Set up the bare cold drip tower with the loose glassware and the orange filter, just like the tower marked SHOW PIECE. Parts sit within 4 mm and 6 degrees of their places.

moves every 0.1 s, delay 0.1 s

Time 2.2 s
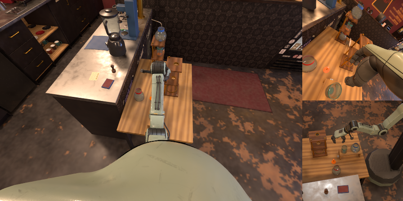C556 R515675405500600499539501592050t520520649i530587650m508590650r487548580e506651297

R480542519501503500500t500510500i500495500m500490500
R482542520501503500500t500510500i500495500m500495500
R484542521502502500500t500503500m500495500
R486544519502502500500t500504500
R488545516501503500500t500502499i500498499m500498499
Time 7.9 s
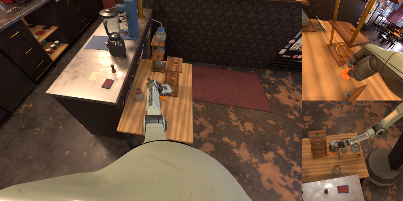C556 R527718417494598516592500539005t520542649i531566650m508567650r487549574e504643308

R500490501t500505499r500500499
hold
Rr500500499
hold
hold
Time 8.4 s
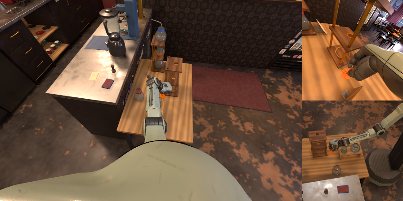C556 R527715417494599516592500539005t520542649i531566650m508567650r487549573e504644307

R499488497499501499500
R497475493497502497500
R495464490496503497500
R494457488496503497500
R494453486498504498500
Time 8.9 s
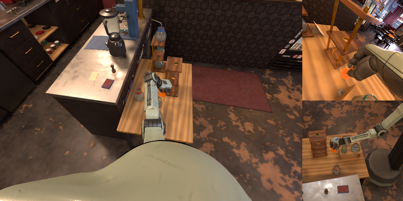C556 R525700412498599512594497535005t520542649i531566650m508567650r487549573e502645305

R493454484499504500500
R491456481499504500500
R489458477499504500500
R485465470499504500500
R482475464499504500500
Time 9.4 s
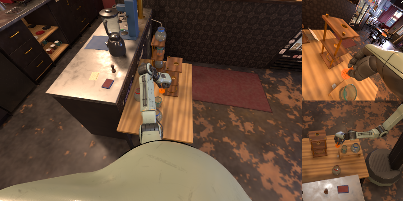C556 R518675398500599512596497527005t520543649i531566650m508567650r487549573e499649300

R483489464499505500500
R485502468498504500500
R491514481498502500500
R497520494
R500517500
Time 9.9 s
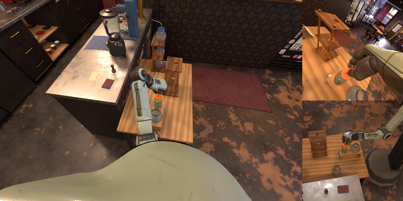C556 R513678387500599511597497523005t520543649i531566650m508567650r487549573e497654291

R501509500
R500503499
R500501499
hold
hold
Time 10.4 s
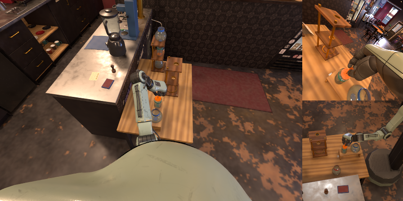C556 R513681387500599511597497523005t520543649i531566650m508567650r487549573e497655290

R501502501
R501505502
R501511501
R501517501
R500521500
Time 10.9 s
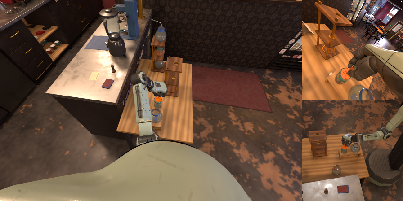C556 R514686388500599510597497523005t520543649i531566650m508567650r487549573e497655289

R500522500
R500521500
R500519500
R500514499t501505499
R500508499
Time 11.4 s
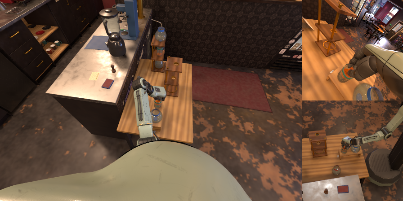C556 R514697388500599510597497523005t520542649i531566650m508567650r487549573e497657287

R500504500
hold
R500500500
hold
Rt500503499i499498500m500498499
Rt500501500i500499500m500499500
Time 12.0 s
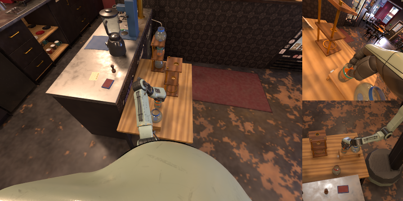C556 R514698388500599511597497523005t520543649i531567650m508567650r487549573e497657287

R500499500t500499500i500500499m500501500
Ri500501499
R500499500t500499500m500501500
R500499500t500498500i500501500m500502500
R500496500t500496500i500503500m500504500
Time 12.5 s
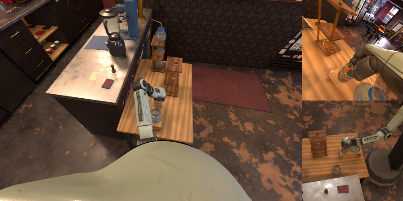C556 R514697388500599511597497523008t520541649i531568650m508568650r487549573e497657287

R500486500t500493500i500508501m500508500r500500502
R499475500501501500500t500499500i500503501m500502500r500499504
R495470501506501502500t500498500i500503500m500503500r500499505
R490471501511500503500t500496500i500504500m500504500r500499504
R485476502515500503500t499492500i500509500m500508500r500500503
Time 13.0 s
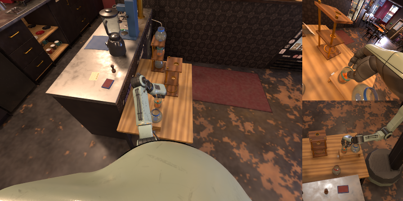C556 R510683389497597523598498522022t520535649i531576650m508576650r487548578e497657286

R481480504517500504500t499490500i500511500m500510500
R478484504517500504500t500489500i500511500m500511500
R476486505518500504500t500489500i500511500m500511500
R476487505518500505500t500489500i500511500m500511500
R476487505518499505500t500489500i500511500m500511500
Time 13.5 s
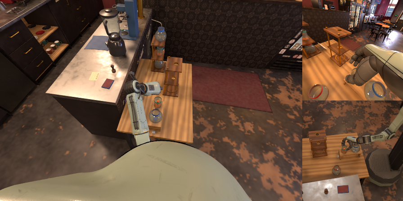C556 R499674392491586551598498521053t519520649i531592650m509592650r487548579e495661276

R476487505518499505500t500489500i500510500m500511500
R475487505518500505500t500489500i500510500m500511500
R475487505518500504500t500489500i500511500m500511500
R476488505517499504500t500489500i499511500m500511500
R479489505515499505500t500488500i499511500m500511500
